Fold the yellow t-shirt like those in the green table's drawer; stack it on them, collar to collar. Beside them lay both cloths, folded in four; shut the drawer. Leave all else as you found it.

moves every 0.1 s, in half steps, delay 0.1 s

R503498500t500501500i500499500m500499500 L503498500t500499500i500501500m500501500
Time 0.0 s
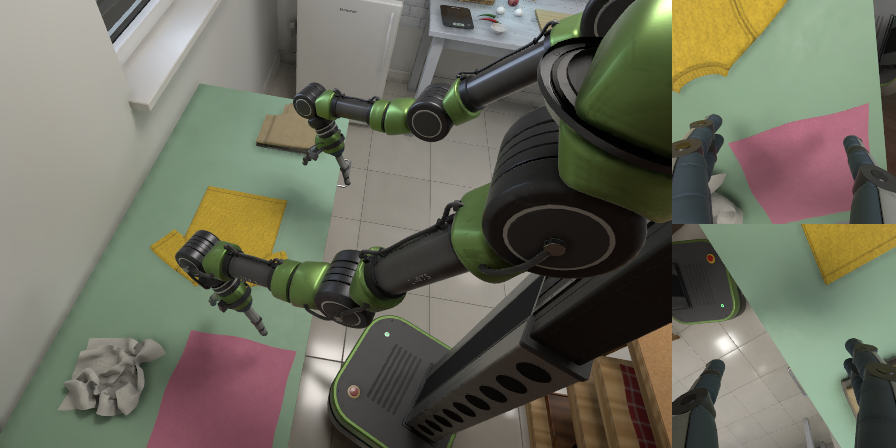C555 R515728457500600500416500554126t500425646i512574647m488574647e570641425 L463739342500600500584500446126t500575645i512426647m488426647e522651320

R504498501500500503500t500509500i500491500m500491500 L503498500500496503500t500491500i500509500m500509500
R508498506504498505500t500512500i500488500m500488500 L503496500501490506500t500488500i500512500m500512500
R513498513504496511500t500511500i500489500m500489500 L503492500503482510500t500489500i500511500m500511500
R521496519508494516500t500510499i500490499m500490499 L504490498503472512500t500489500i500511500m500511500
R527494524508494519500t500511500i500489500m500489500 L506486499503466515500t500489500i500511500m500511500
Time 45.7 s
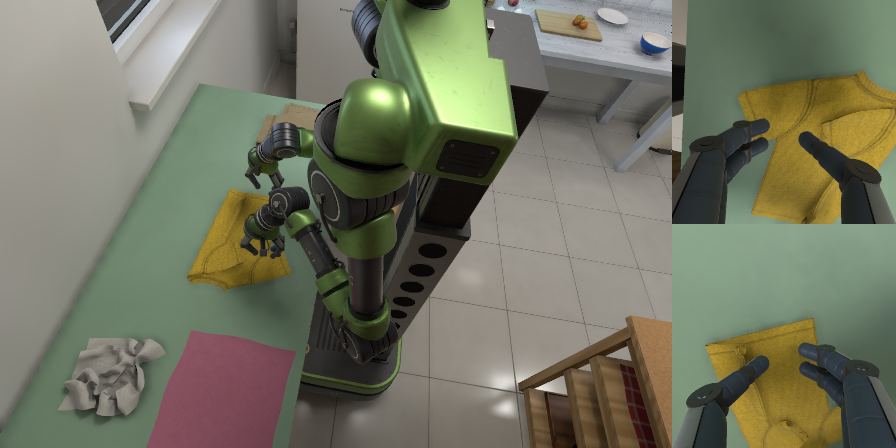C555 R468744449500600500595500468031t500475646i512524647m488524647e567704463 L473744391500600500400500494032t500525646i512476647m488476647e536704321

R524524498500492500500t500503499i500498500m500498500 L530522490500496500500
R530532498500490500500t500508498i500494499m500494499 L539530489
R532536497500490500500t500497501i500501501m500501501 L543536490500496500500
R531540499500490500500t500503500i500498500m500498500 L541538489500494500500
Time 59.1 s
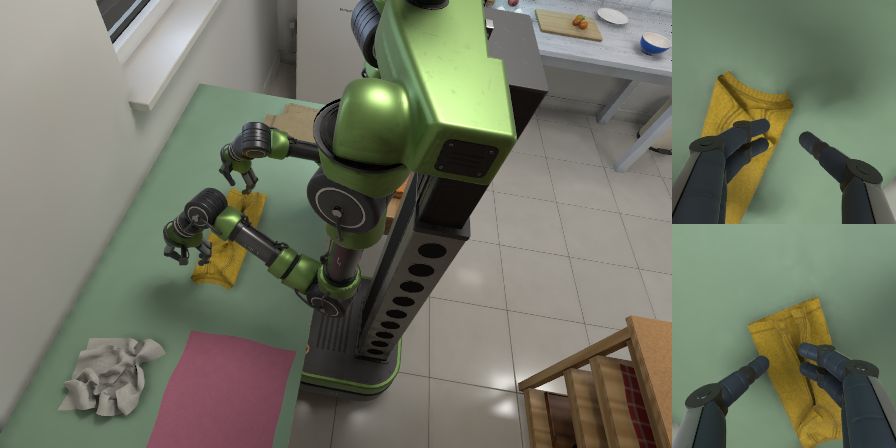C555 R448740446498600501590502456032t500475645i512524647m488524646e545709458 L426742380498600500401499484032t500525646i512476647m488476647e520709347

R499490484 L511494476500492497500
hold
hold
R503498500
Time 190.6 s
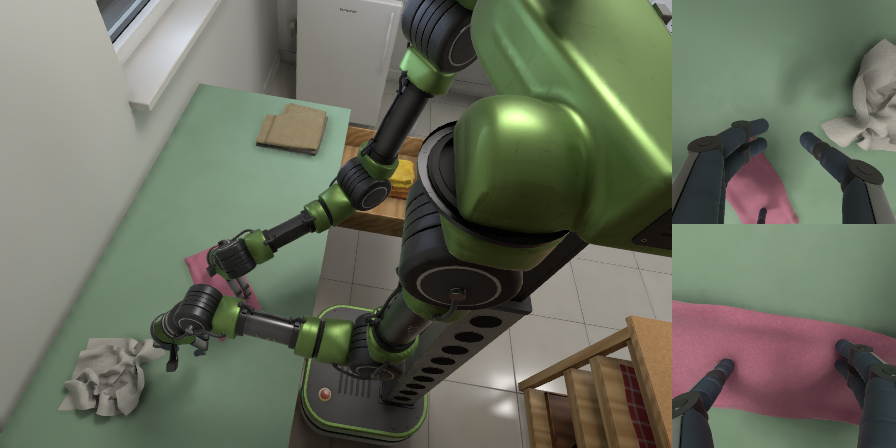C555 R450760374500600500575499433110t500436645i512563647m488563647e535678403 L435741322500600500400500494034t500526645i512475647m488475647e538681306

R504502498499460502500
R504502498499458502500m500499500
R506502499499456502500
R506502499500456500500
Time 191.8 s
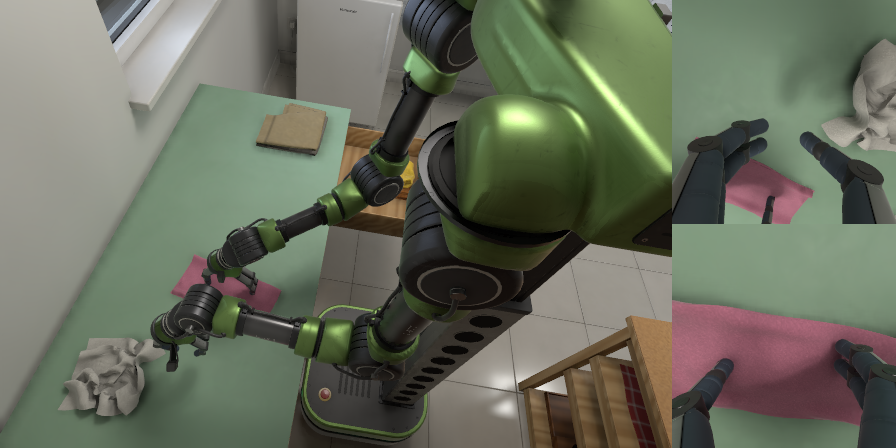C555 R451760372500600500600500495110t500436646i512563647m488563647e543680408 L435741322500600500400500494034t500526645i512475647m488475647e537681306

R504504501500470500500
R504504501499478502500t500505501i500496501m500495501
Rt500502500i500497500m500497500
hold
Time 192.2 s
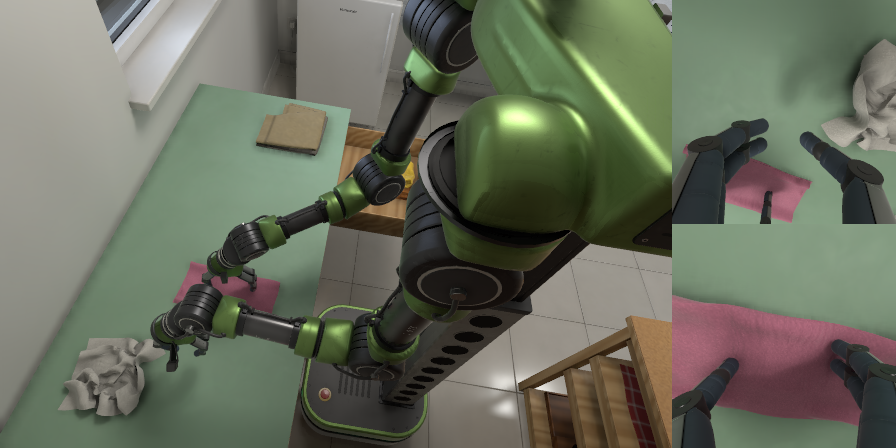C555 R451760372500600500599500511100t500441647i512559647m488558647e544680409 L435741322500600500400500494034t500526645i512475647m488475647e537681306

R502504501500496500500t500499500i500499500m500499500
R502504501t500499500i500499500
Rm500499500
Rt500499499
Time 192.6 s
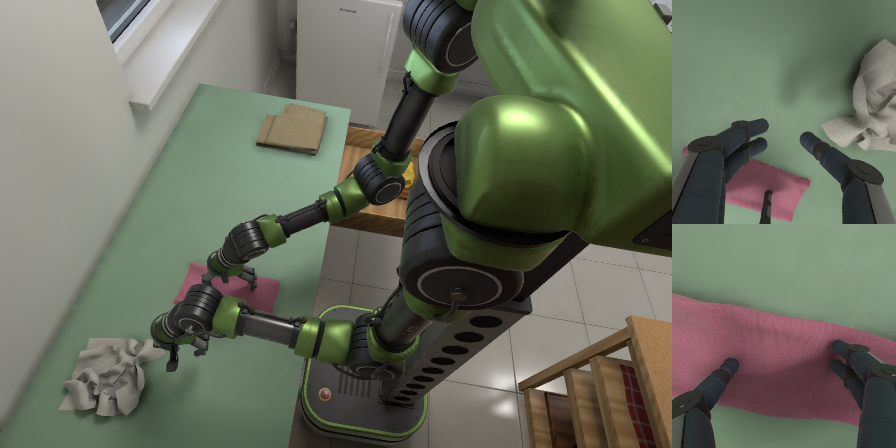C555 R451760372500600500599500513100t500441646i512559647m488558647e544680409 L435741322500600500400500494034t500526645i512475647m488475647e537681306

hold
R503498502 L503500502t500499500i500501500m500501500
R503486502 L504500508
R503476502 L508502516500502500500
R502466501499504502500 L513502523500504500500m500501500
R503468502t500504501i500497500m500497500 L516504528
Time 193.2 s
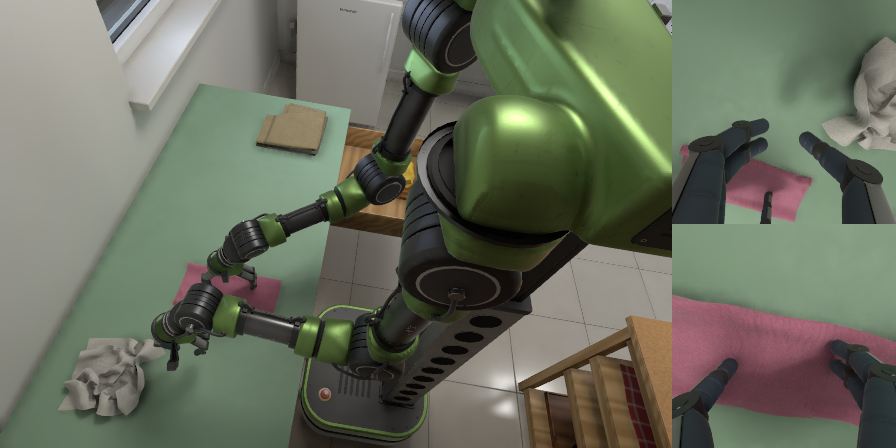C555 R451758372500600500599500514100t500440645i512558647m488557647e545681409 L435741323500600500400500495033t500525645i512476647m488475647e538682306

R503476502500506500500t500503500 L518504532500506500500
R502484504500506500500t500511500i500490500m500489500 L517506533
R502490507500506500500t500511500i500489500m500489500 L517506533500506500500
R502490507500506500500t500511500i500489500m500489500 L517506533500506500500
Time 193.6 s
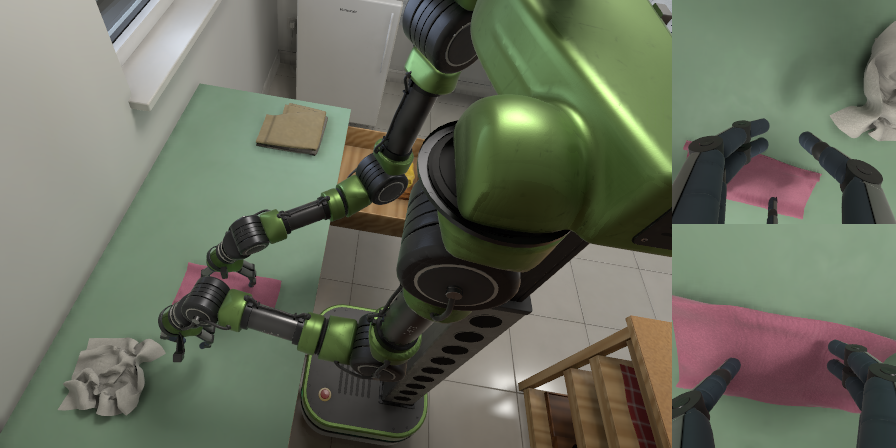C555 R451754373500600500599500510088t500447646i512552647m488551647e546681410 L438742328500600500400500497032t500525645i512476647m488476647e539682306

R504490508500508500500t500511500i500489500m500488500 L517506533
R504490508500508500500t500511500i500488500m500488500 L516506532501506498500
R504492508500508500500t500511500i500488500m500488500 L516508532
R502492507500508500500t500512500i500488500m500488500 L516508532501506498500
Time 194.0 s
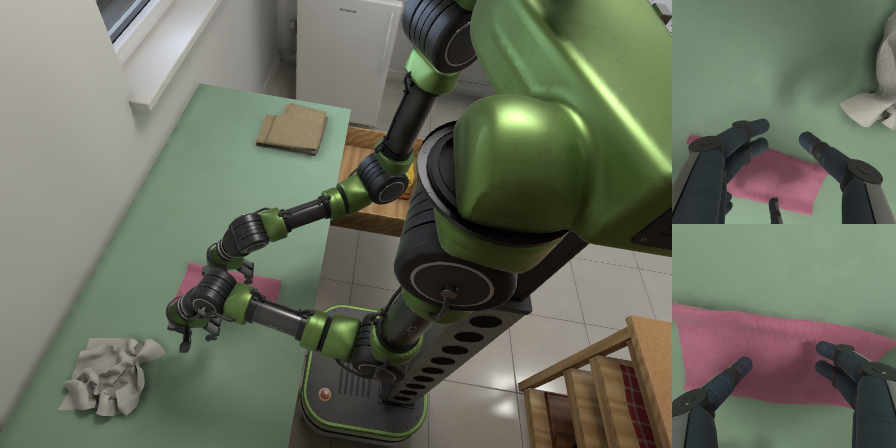C555 R452753374500600499600500506061t500460646i512539647m488537647e547681410 L440743333500600500400500500032t500525645i512476647m488476647e540682306

R501494506500508500500t500512500i500488500m500488500 L516508532500506500500
R502494507500508500500t500503499i500498499m500498499 L516508532
R502494507500508500500t500508498i500493499m500493499 L516508532500506500500
R502494507500508500500t500502500i500499500m500499500 L516510532
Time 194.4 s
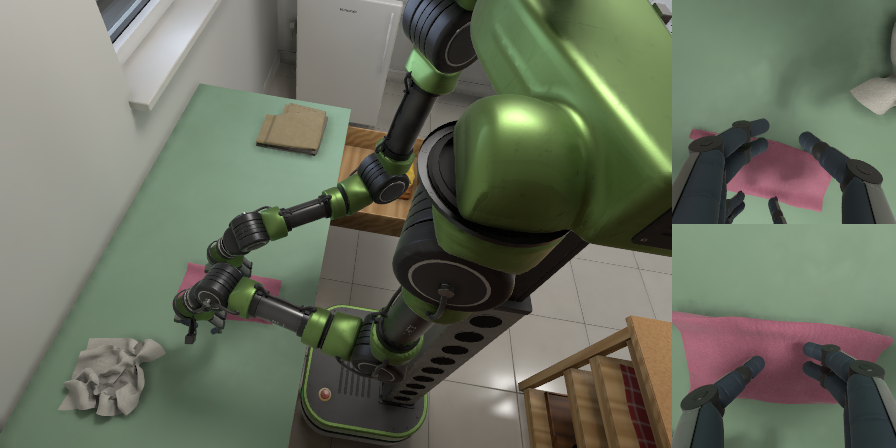C555 R452752375500600499600500502041t500470645i512529647m488527646e547681410 L442745338501600500400501503032t500525645i512476647m488476647e540682306

R502494507500508500500t500507499i500494499m500494499 L516510532500506500500
R502496507500508500500t500501500i500498500m500499500 L514510531500506500500
R502496507500508500500t500503500i500497500m500497500 L514508531500506500500
R502496507500508500500t500507498i500494499m500494499 L514510531502506501500
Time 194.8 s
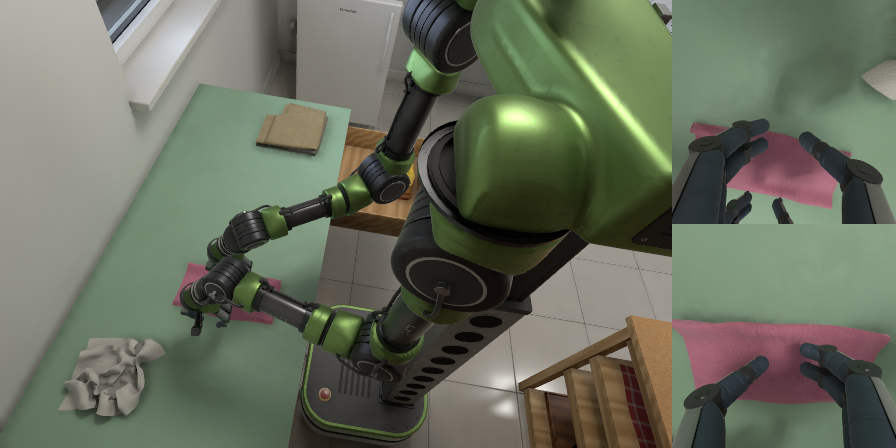C555 R452751376500600499600500498032t500475645i512524646m488524646e547681410 L445746343501600500400501506032t500525645i512476647m488476647e540682306

R502496507500508500500t500501500i500499500m500499500 L514512531502506501500
R502498507500508500500t500498501m500502501 L512514530500506500500
R504500505500508500500 L512516530500506500500
R502504504500508500500i500502501 L511516531500506500500
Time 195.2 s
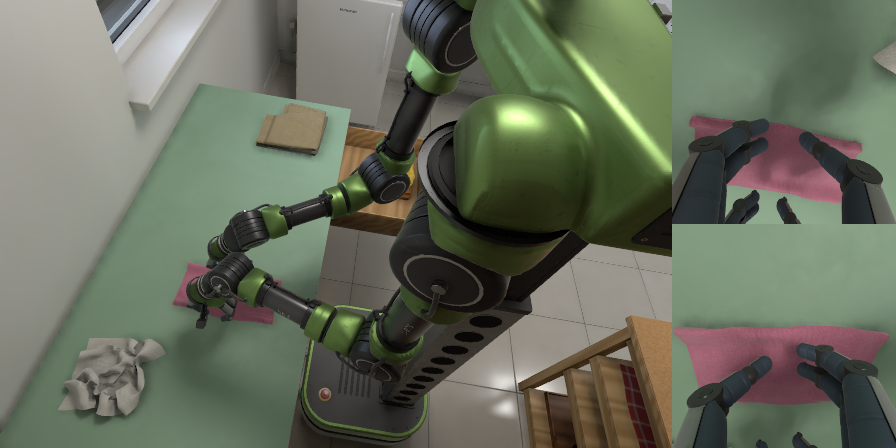C555 R452751377500600499600499493029t500477645i512523646m488522646e547681411 L446748348500600500400500510032t500525645i512476647m488476647e540682307

R502508504500508500500m500501500 L512518530
R502508504502508501500 L511516529500506500500
R502508504502508501500 L509516525
R503508502500506500500 L509514522500504500500
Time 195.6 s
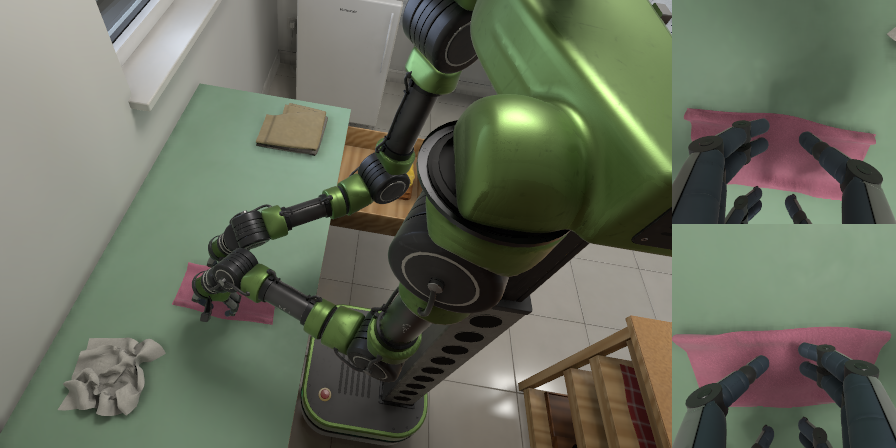C555 R452752378500600500599500489032t500475646i512524647m488524647e547681410 L448751353500600500401501513032t500525645i512476647m488476647e539681307

R503506502500506500500 L507510518
R502504501 L506506512500502500500
hold
hold
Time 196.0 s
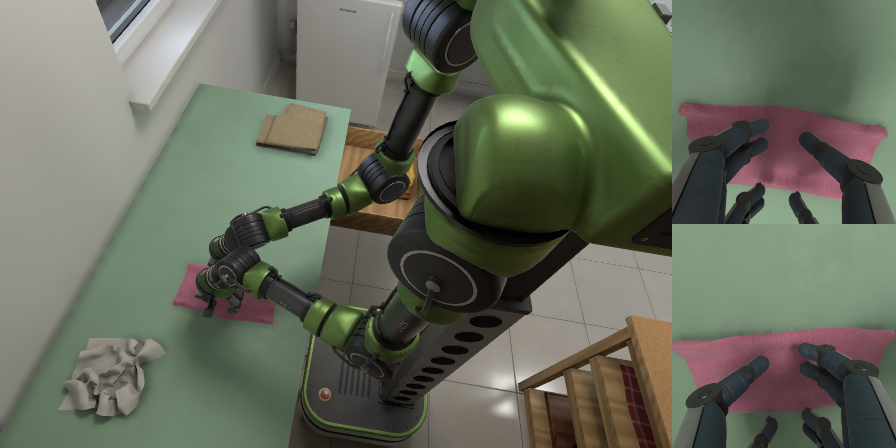C555 R452753378500600500599500486032t500475646i512524647m488524647e547681410 L449753355501600499401501514032t500525645i512476647m488476647e538681308

hold
hold
R503504500 L502504501
R502510501 L502510501
R502520501 L502520501
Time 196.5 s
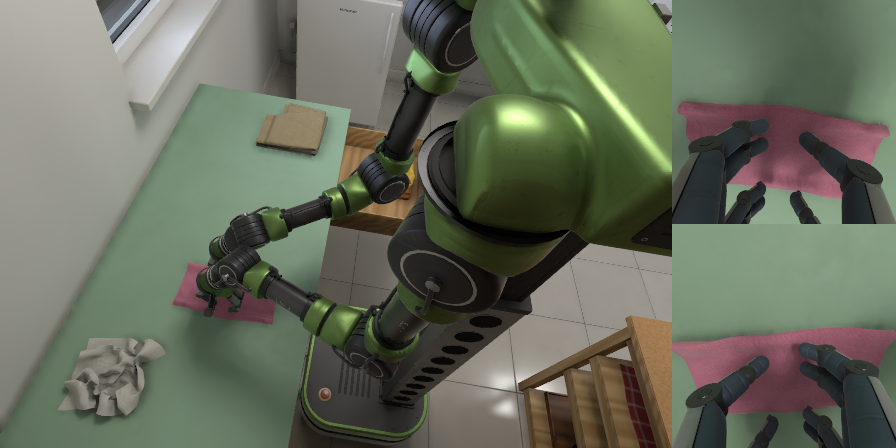C555 R452754378500600500599500485032t500475646i512524647m488524647e547681410 L449754356501600500401501514032t500525645i512476647m488476647e538681308

R500526500 L500526500
R500528500 L500530500
R500528500 L500528500
R502522501 L502522501
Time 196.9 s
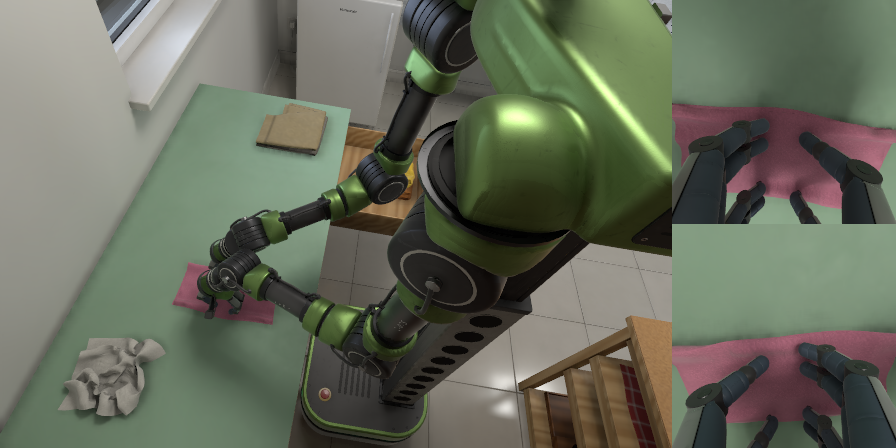C555 R452758378500600500599500485032t500475646i512524647m488524647e546681410 L449758356501600500401501514032t500525645i512476647m488476647e537681309

R503518500 L502516501
L502510501
R503508500
hold
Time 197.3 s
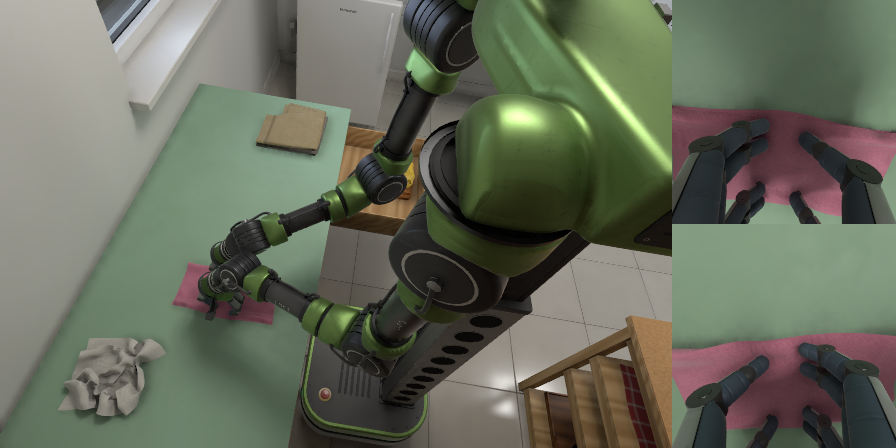C555 R452760378500600500599500486032t500475645i512524647m488524646e545681409 L448760356500600500401500514032t500525645i512476646m488476647e536681309

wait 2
Rt500506499i500496499m500496499 Lt500495499i500504499m500504499
Rt500511497i500491498m500491498 Lt500489497i500509498m500509498
Rt500515495i500488497m500488497 Lt500485495i500512497m500512497
Rt500512496
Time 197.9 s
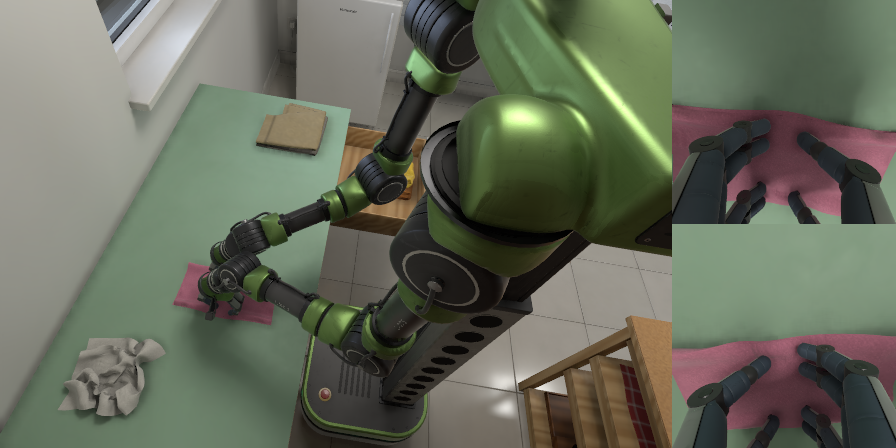C555 R452760378500600500599500486021t500482644i512519645m488519645e545681409 L448760356500600500401500514021t500518644i512481645m488481645e536681309

Rt500505498i500495499m500495499 Lt500495499m500506499
Rt500499502i500499501m500499501 Lt500501502i500501501m500501501
Ri500501501m500501501 Lt500503502
Rt500495503i500503502m500503502 Lt500505503i500497502m500497502
Ri500504502m500504502 Li500496502m500497502
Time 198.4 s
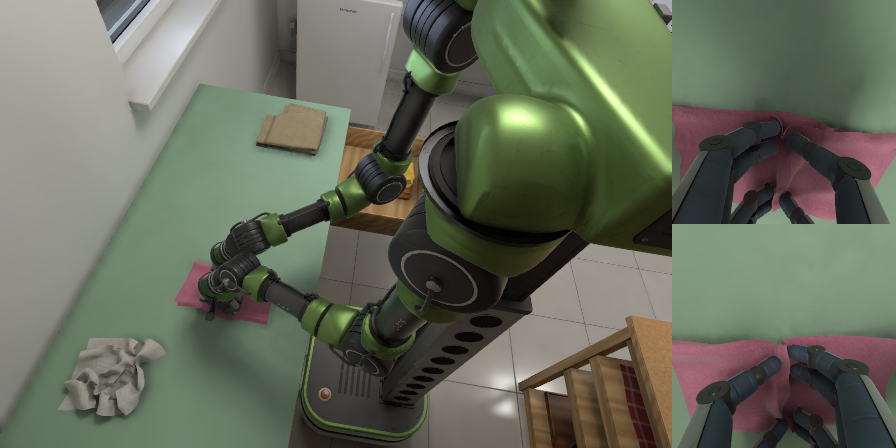C555 R452760378500600500599500486008t500488643i512513644m488513644e545681409 L448760356500600500401500514008t500512643i512487644m488487644e536681309

Rt500499501i500501501m500500501 Lt500501501i500499501m500499501
Rt500505499i500497500m500496500 Lt500495499i500503500m500503500
Rt500510496i500493498m500493498 Lt500490496i500507498m500508497
Ri500492498m500492498 Lt500490496i500508498m500508497
Rt500508497i500493498m500493498 Lt500492497i500507498m500507498
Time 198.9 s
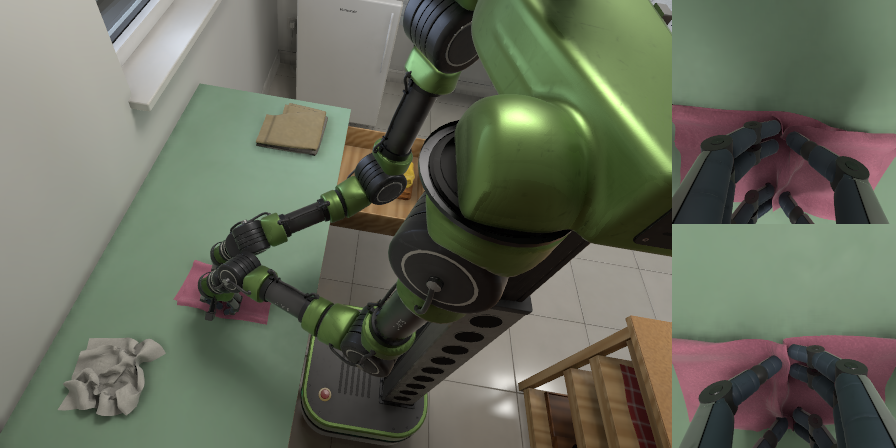C555 R452760378500600500599500486002t500491642i512511644m488510644e545681409 L448760356500600500401501514000t500508642i512490644m488490644e536681309

Lm500505499
hold
Rt500507497i500494498 Lt500494498i500506498
Rm500494498 Lm500505498
hold
Lm500506498
hold
hold
Li500506498
hold
Lt500494497
hold
Li500506498
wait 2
R504498501 L504496498
R504492501 L504490498
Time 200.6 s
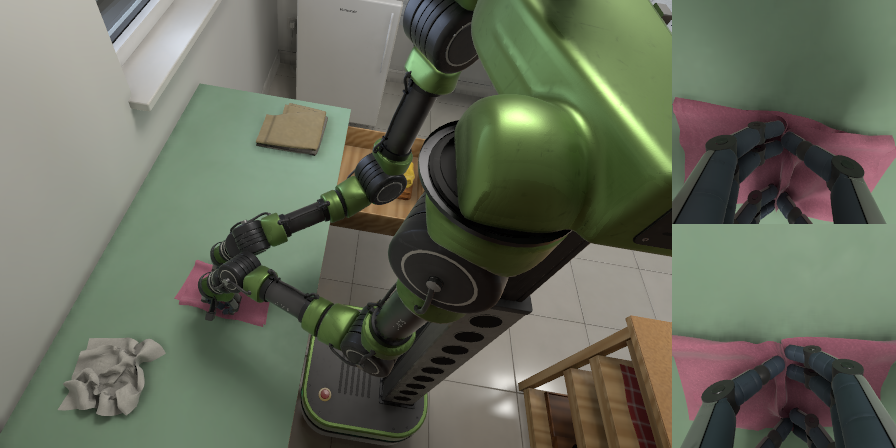C555 R452760378500600500599500486000t500492642i512509644m488509644e545681409 L448760356500600500401500514000t500506642i512492644m488493644e536681309

R503482502 L502480497i500506498
R502472501i500494498 L501472498t500493497
R502466501 L501466498
R503466502 L503466500m500506498
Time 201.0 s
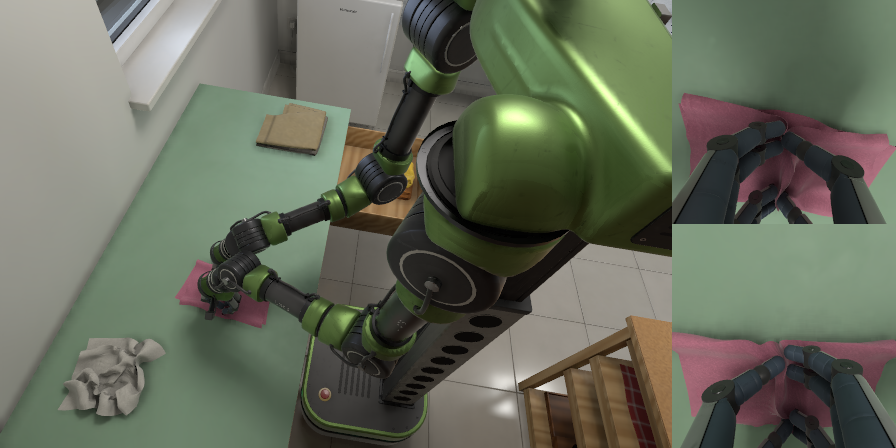C555 R452757378500600499599500485000t500492642i512508644m488508644e546681410 L449757356501600500401501514000t500506642i512493644m488493644e537681308

R503468502 L501468498i500506498
R503470502 L501470498
R502476501 L501476498
R502482501 L500482500
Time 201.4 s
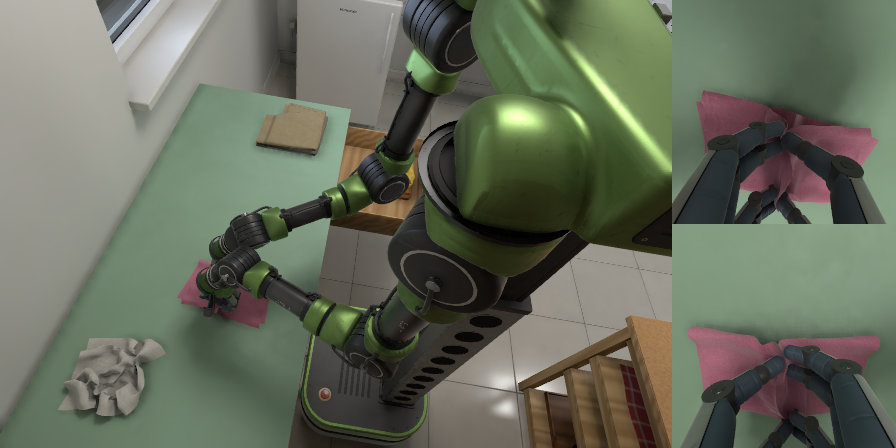C555 R452753378500600500599500485000t500492642i512508644m488508644e547681410 L449752356501600500401501514000t500506642i512493644m488493644e538681308

L501490498
R502494501
hold
hold
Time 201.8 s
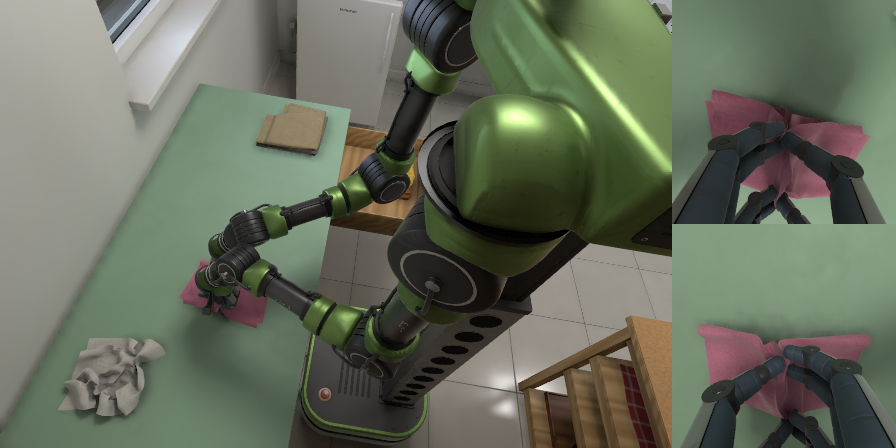C555 R452751379500600500599500486000t500492642i512508644m488508644e547681410 L449751356501600500401501514000t500506642i512493644m488493644e538681308

hold
R500494500 L503492500
R500486500 L503486500
R502478501 L503478500
R503470500 L503472500
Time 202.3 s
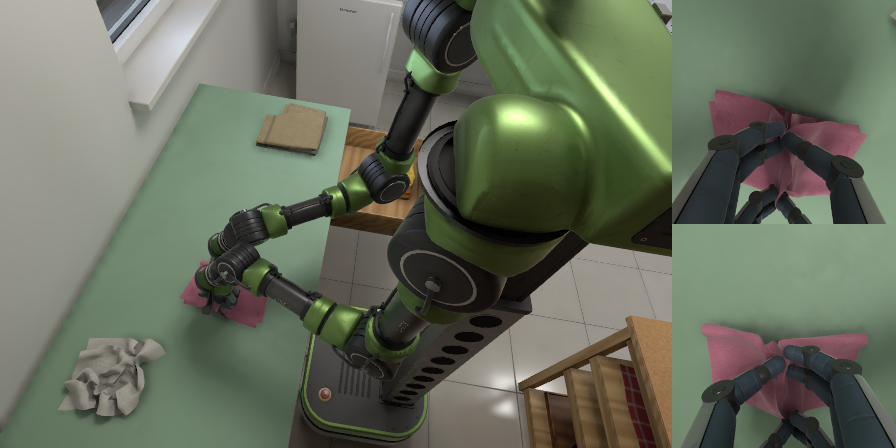C555 R452749378500600499599500485000t500492642i512508644m488508644e547681411 L449749356501600500401501514000t500506642i512493644m488493644e538681308

R504468501 L501468498
R503464500 L501466498
R502468501 L501468498
R502470501 L501470498
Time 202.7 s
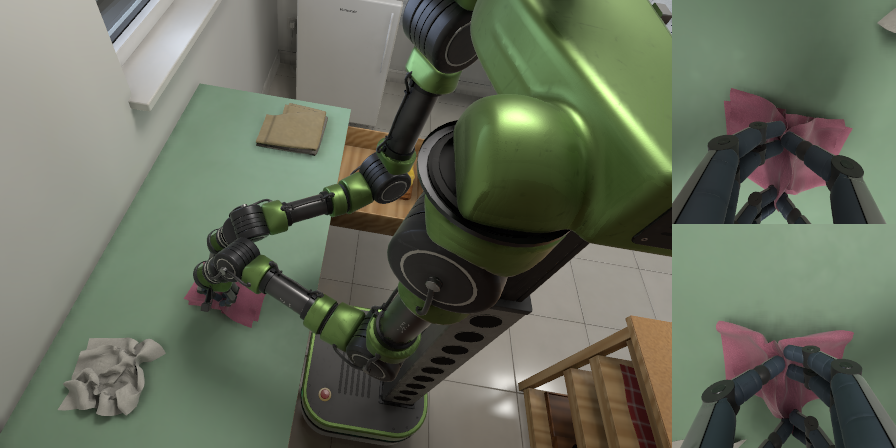C555 R452744378500600500599500486000t500492642i512508644m488508644e548681411 L449744356501600500401501514000t500506642i512493644m488493644e539681307

R502476501 L502476501
R502482501 L502482501
Rt500507498 L502488501
R502494501
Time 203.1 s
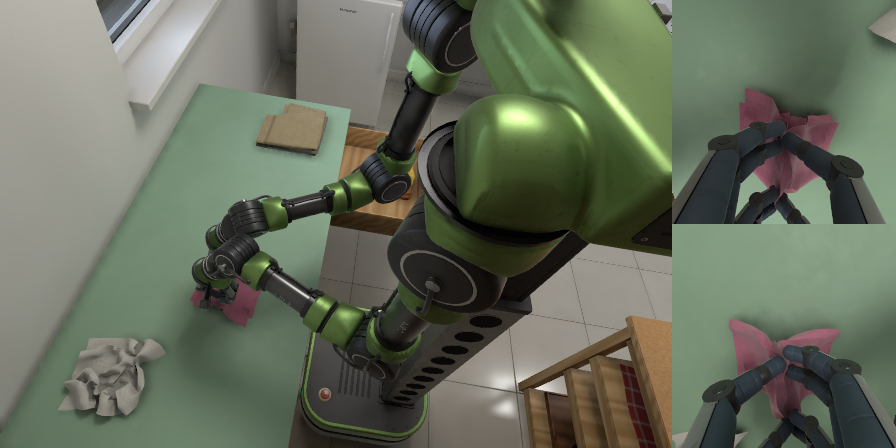C555 R452741379500600500599500486000t500493642i512507644m488507644e548681411 L449741356501600500401501514000t500506642i512493644m488493644e539681307

L501496498
Rt500507497i500494498m500494498
hold
Rt500508497
hold
Ri500493498
R506502499t500508496m500493498 L506504499
R510508500 L510508500
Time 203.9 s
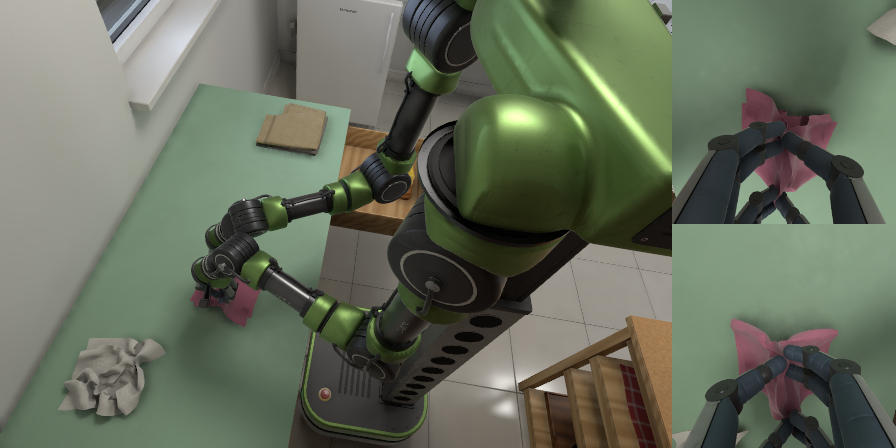C555 R452741379500600500599500486000t500494643i512508645m488508644e548681411 L448741356501600500401501514000t500506642i512493644m488493644e539681307

R517518501t500509496i500492497 L518518499
R524526501m500492497 L524526498
R528532499500500503500 L527532498500500503500
R528534499501500508500 L526534499501500508500
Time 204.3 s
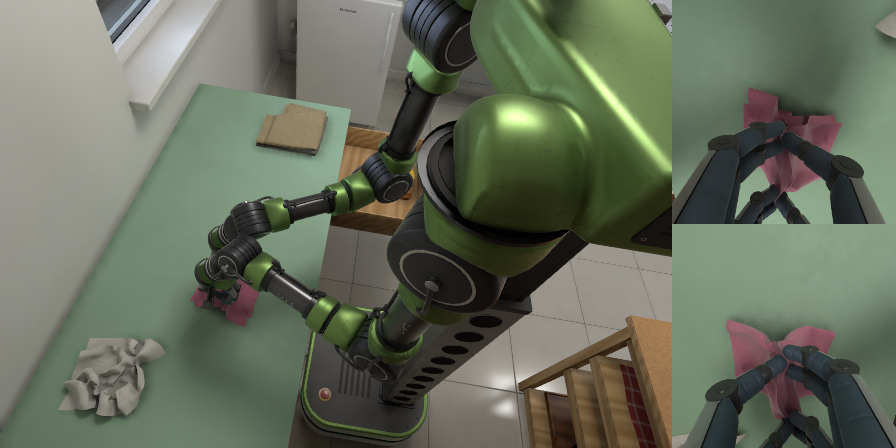C555 R454744379500600500599500485000t500494643i512507645m488507645e551681412 L451744356501600500401501514000t500506642i512493644m488493644e541682306

R526534499501500511500 L524534498503500512500
R523536500502500514500 L524534498503500515500
R520532500502500517500 L521532499502500517500
R520530500502500517500 L520530497502500517500
